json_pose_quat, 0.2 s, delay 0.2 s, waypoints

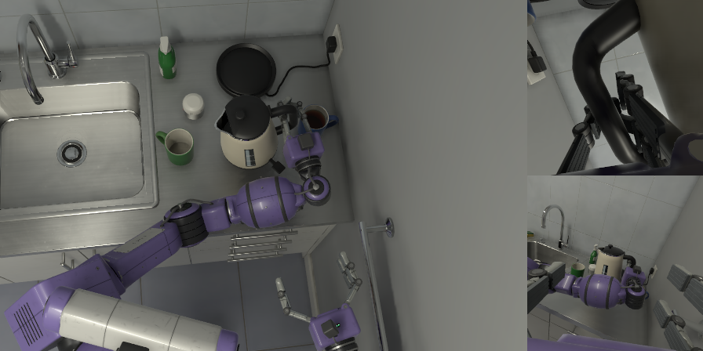R 461 -147 384, 53 84 -11, 85 -53 8, 128. L 809 150 210, 57 82 1, -82 57 0, 16. Camera 181 -110 1621, 29 13 -95, 61 -78 8
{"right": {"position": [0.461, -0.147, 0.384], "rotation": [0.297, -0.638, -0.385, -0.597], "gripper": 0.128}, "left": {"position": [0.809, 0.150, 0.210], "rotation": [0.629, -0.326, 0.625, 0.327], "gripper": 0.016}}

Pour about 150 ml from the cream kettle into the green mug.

{"right": {"position": [0.459, -0.147, 0.384]}, "left": {"position": [0.812, 0.191, 0.223], "rotation": [0.628, -0.368, 0.602, 0.328], "gripper": 0.000}}
